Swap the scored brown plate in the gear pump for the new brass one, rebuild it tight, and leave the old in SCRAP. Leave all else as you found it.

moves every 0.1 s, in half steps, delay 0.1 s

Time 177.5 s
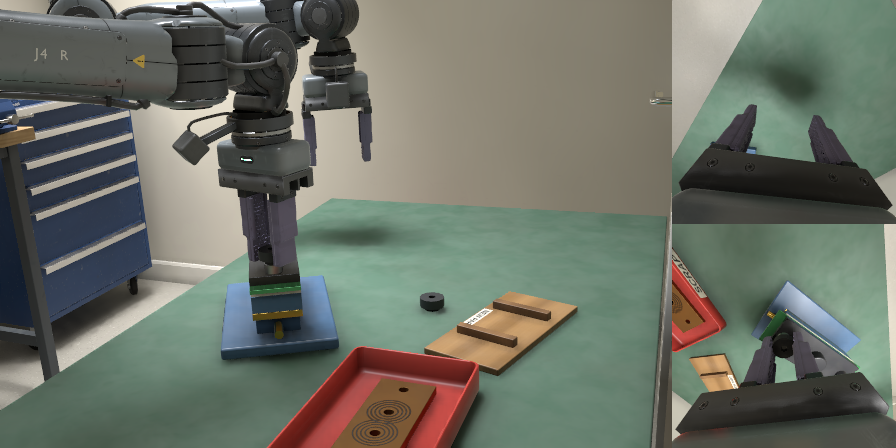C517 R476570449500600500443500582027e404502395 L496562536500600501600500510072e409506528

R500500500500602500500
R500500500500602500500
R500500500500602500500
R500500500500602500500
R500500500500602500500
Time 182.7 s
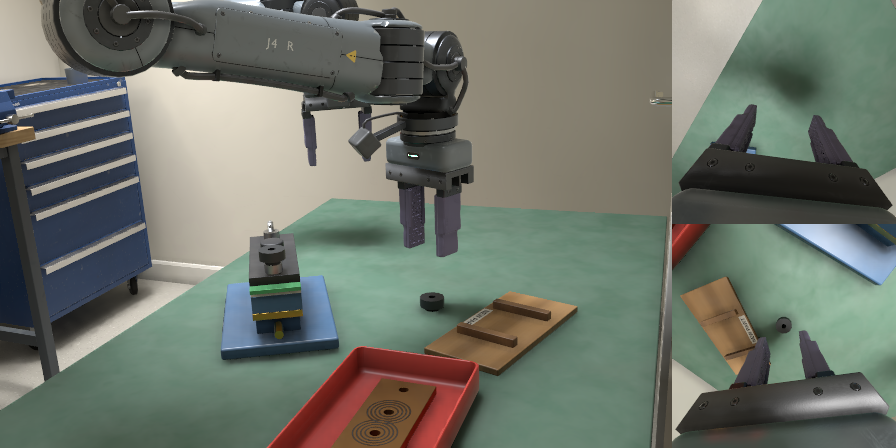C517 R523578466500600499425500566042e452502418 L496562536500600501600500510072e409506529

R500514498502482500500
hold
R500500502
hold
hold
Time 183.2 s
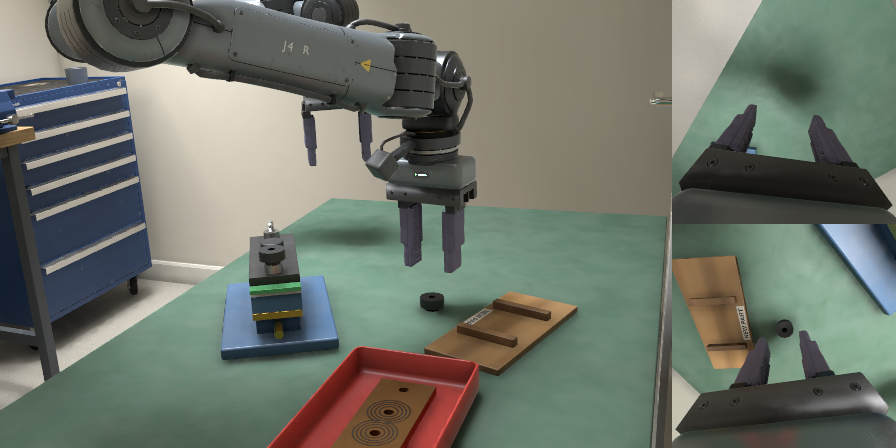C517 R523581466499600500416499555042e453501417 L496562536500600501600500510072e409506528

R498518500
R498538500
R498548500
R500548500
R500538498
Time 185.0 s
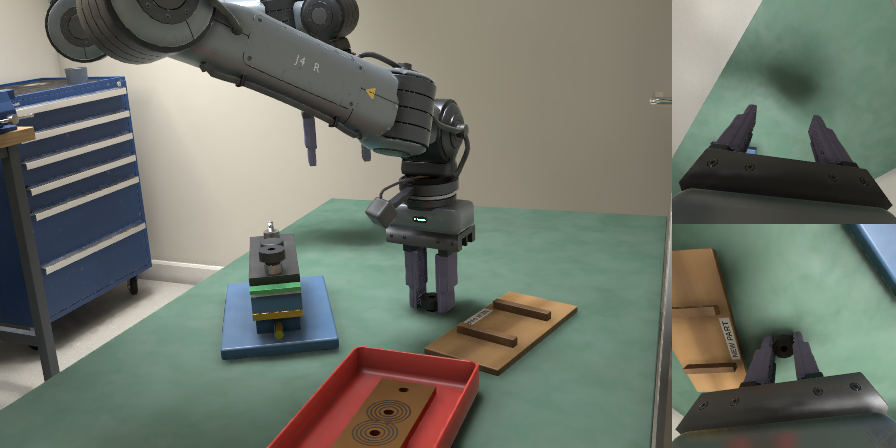C517 R522594465500600500417500555027e458499418 L496562536500600501600500510072e409506528

R498456502
R494434500500490500500
R486422503500472500500
R476428507498446502500
R461448510498418502500
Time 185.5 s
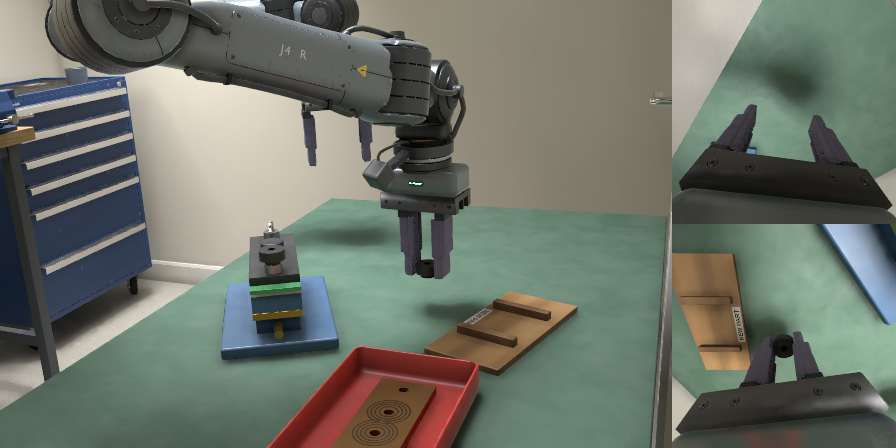C517 R519577467500600500406500535027e451502416 L496562536500600501600500510072e409506528

R453466511500402500500
R449480511500396500500
R449486513500396502500
R449486515500396502500
R449486515500396502500e477506511
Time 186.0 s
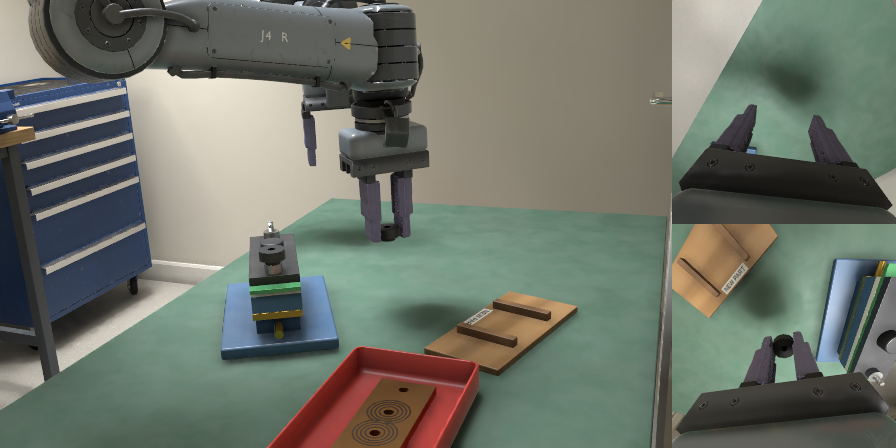C517 R506571470500600500418501443027e448503415 L496562536500600501600500510072e409506528

R449488513498396500500e457510515
R447488515500396500500e449510517
R449486515500396500500e447508517
R451486513500396500500e447504513
R451486515500396500500e449504511
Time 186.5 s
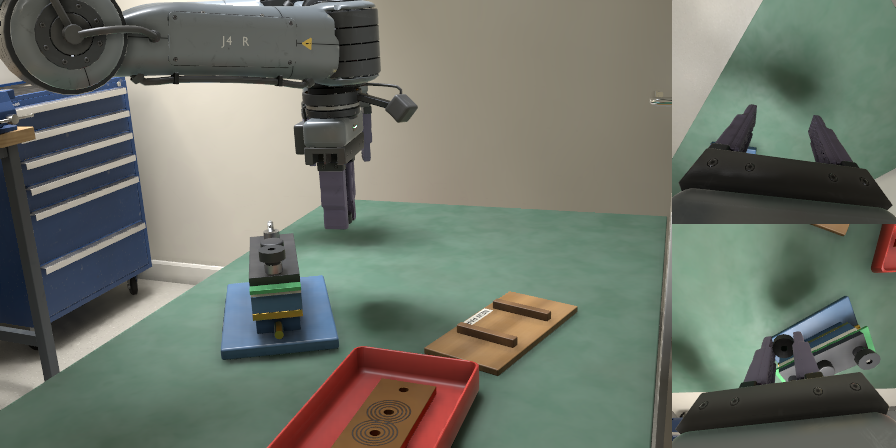C517 R492567474500600500503500400027e434506419 L496562536500600501600500510072e409506528

R449486515500396500500e451502507
R449486513500396500500e452502503
R451486513500396500500e456500501
R451486513498396500500e460498504
R457496513500410500500e476500497
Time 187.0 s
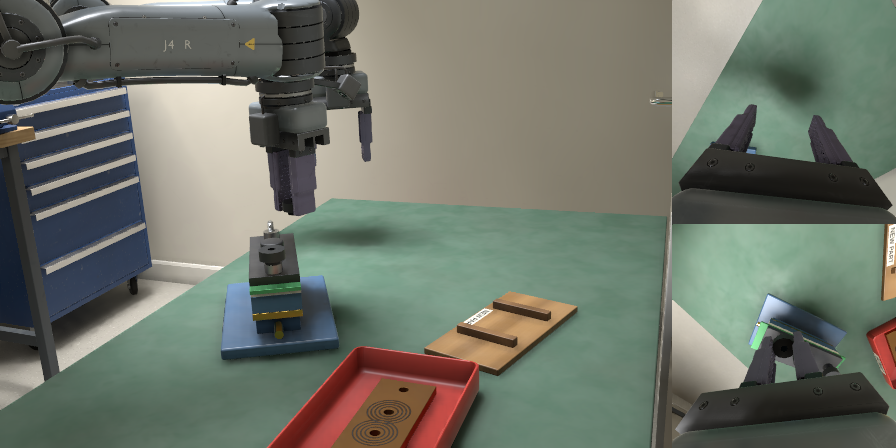C517 R478563477500600500586500448027e422506420 L496562536500600501600500510072e409506528

R469514508500438500500e503502484
R484518503500464500500e515502483
R496510500e508500493
R500502500500498502500e502500500
R500500500e500500502
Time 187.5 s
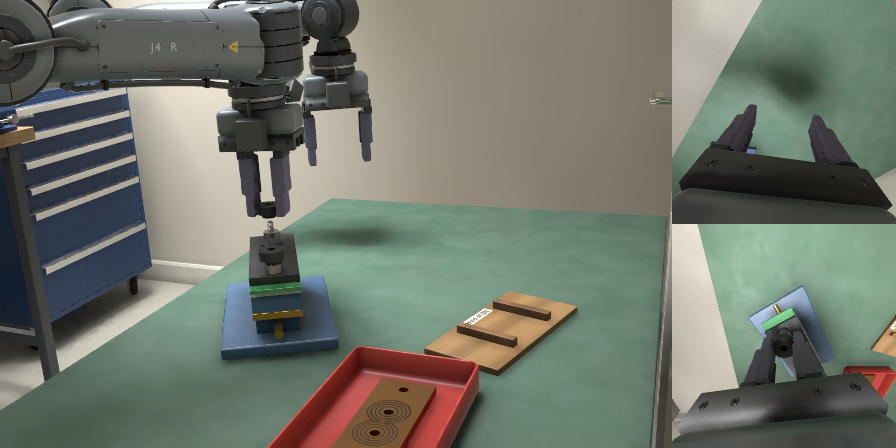C517 R473565478500600500597500477027e423506417 L496562536500600501600500510072e409506528

hold
R500504500
R500510500
R502514502
R502516500
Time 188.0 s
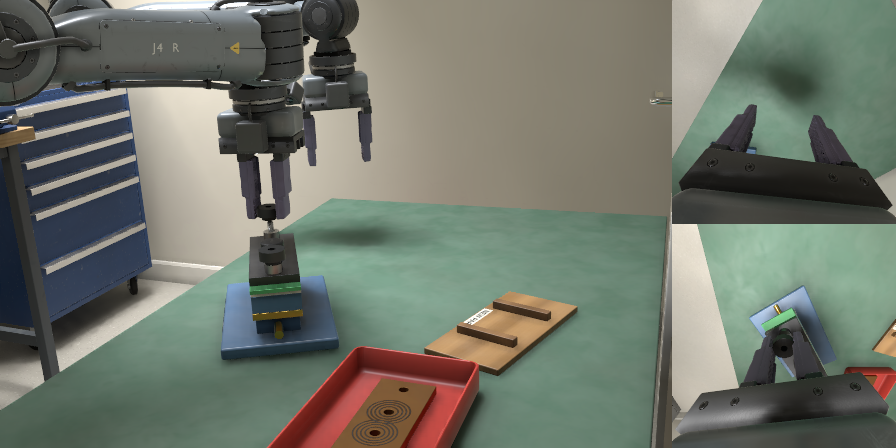C517 R474567479500600500597500477027e426506415 L496562536500600501600500510072e409506528

R500514500
hold
hold
R500502500500546500500
R500502500502592500500
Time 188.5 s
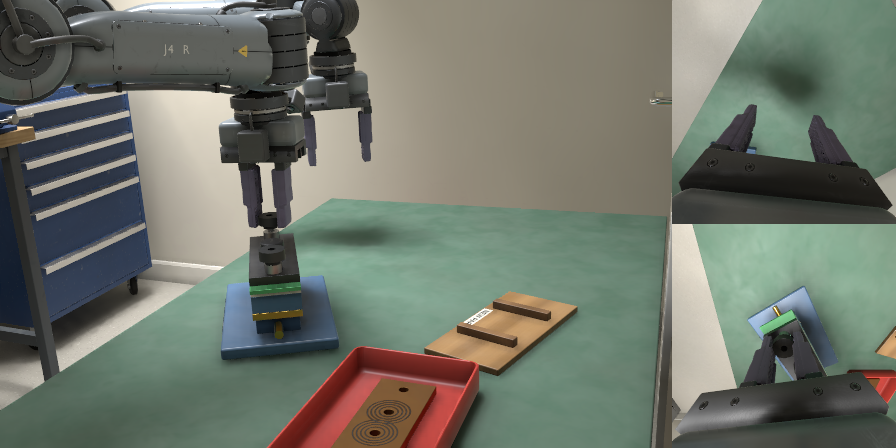C517 R473569479500600500596500473027e427506413 L496562536500600501600500510072e409506528

R500502500500608500500
R500502500500610500500
R500502500500610500500
R500502500500610500500
R500502502500610500500
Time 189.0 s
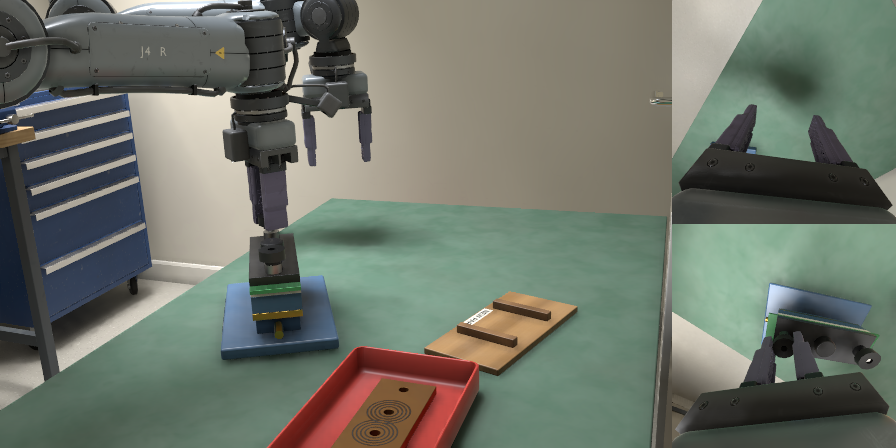C517 R474569478500600500527500404027e423506408 L496562536500600501600500510072e409506528

R500502502500610500500
R500502502500610500500
R500502502500610500500
R500502502500612500500
R500502502500612500500
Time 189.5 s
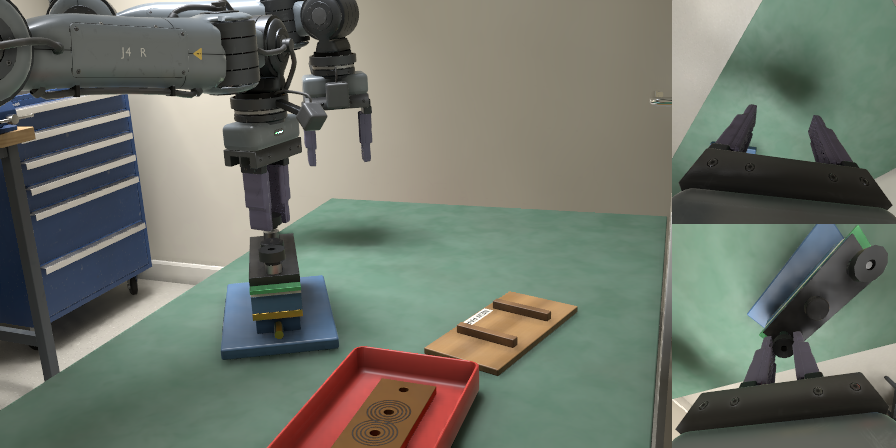C517 R474569478500600500431500428027e421506405 L496562536500600501600500510072e409506528

R500502502500610500500
R500502502500610500500
R500502502500610500500
R500502502500610500500
R500502502500610500500
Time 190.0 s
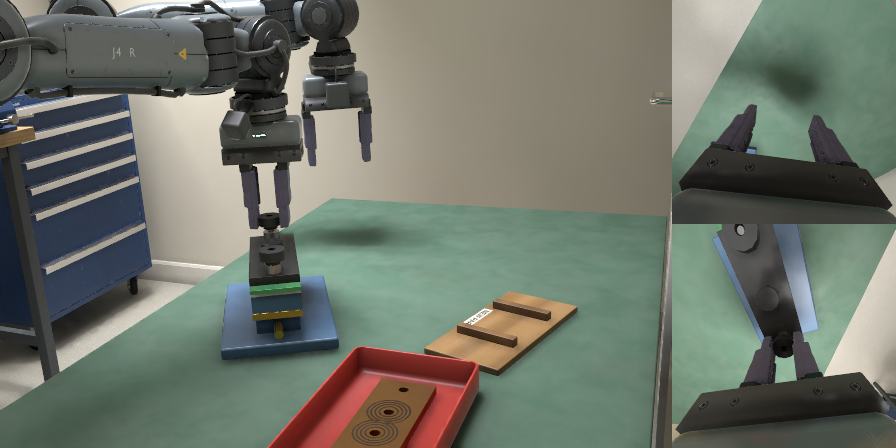C517 R473569478500600500406500533027e422506405 L496562536500600501600500510072e409506528

R500502502500610500500
R500502502500610500500
R500502502500610500500
R500502502500610500500e513502525
R500502502500610500500
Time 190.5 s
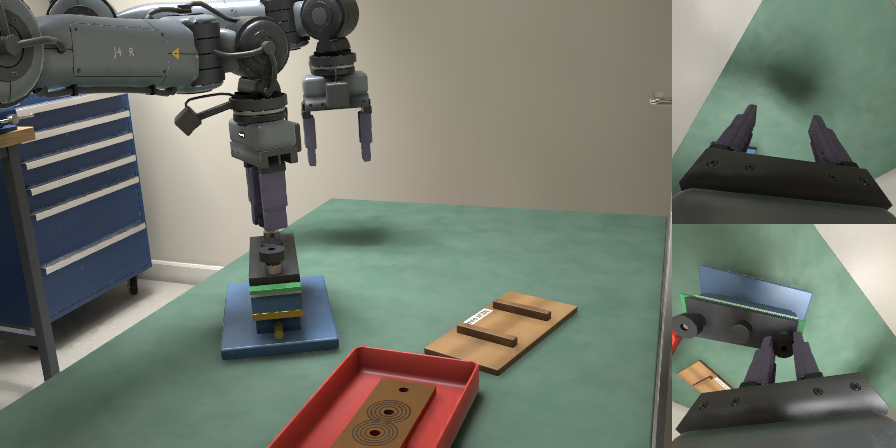C517 R473569478500600500480500598027e424506408 L496562536500600501600500510072e409506528

R500502502500612500500
R500502502500612500500
R500502500502610500500
R500502500502610500500e497500514
R500502500500610500500e498500506
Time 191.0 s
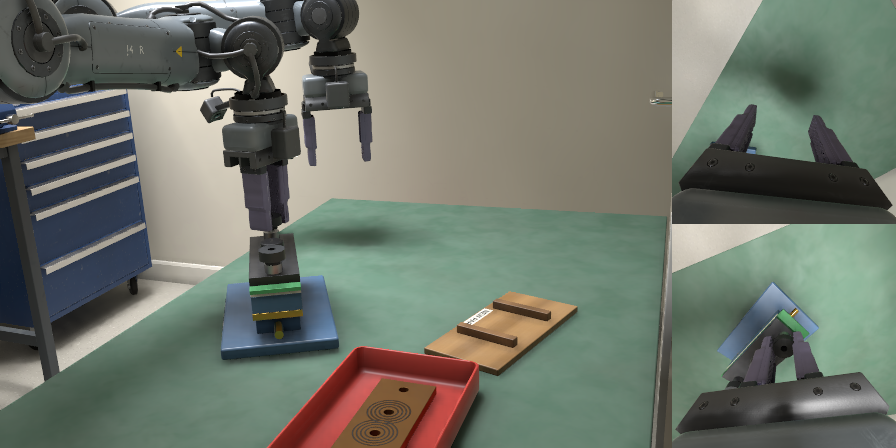C517 R473569478500600500568500574027e427506414 L496562536500600501600500510072e409506528

R500502500500610500500e494500504
R500502500500610500500e492500502
R500502500500610500500e496502500
R500502500500610500500e496502502
R500502500500610500500e496500502
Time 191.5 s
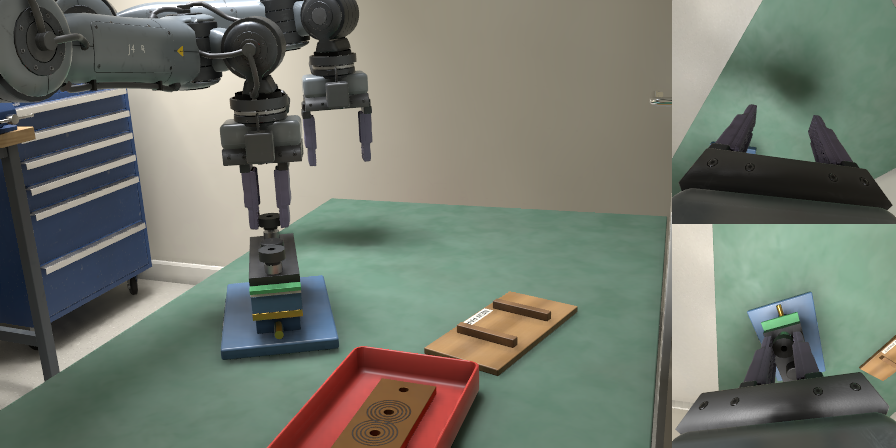C517 R474569479500600500595500469027e427506414 L496562536500600501600500510072e409506528

R500502500500610500500e496500502
R500502500500602500500e498500504
R498502500500564500500
R498502500500522500500
hold
